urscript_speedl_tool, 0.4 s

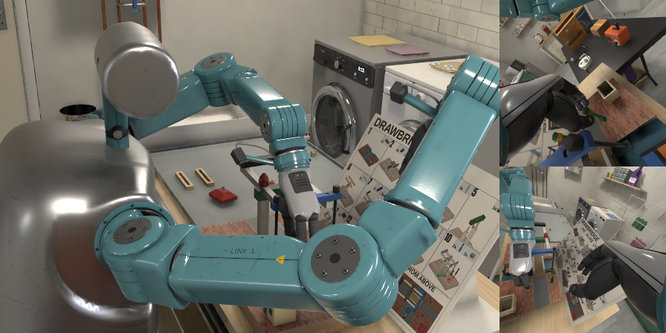R 242 380 859, -35 93 15, 38 0 92, 32, tips 15 23 124, 21 70 125, 4 70 125. L 87 552 930, 0 100 0, -38 0 93, 22, tips 15 -28 124, 21 -65 125, 4 -66 125. Base. Camera 673, 0 39 92, 100 -1 0

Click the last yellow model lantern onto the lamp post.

speedl(in_tool([0.000, 0.000, 0.000, 0.00, 0.00, 0.00]), a=5) # right
rq_move(170) # right
set_thumb([0.000, 0.000, 0.000]) # right
set_index([0.000, 0.000, 0.000]) # right
set_middle([0.000, 0.000, 0.000]) # right
speedl(in_tool([-0.001, 0.000, 0.009, 0.00, 0.00, 0.00]), a=5) # left
rq_move(210) # left
set_thumb([0.000, -0.011, 0.000]) # left
set_index([0.000, 0.013, 0.000]) # left
set_middle([0.000, 0.014, -0.001]) # left
set_base([0.000, 0.000, 0.000])
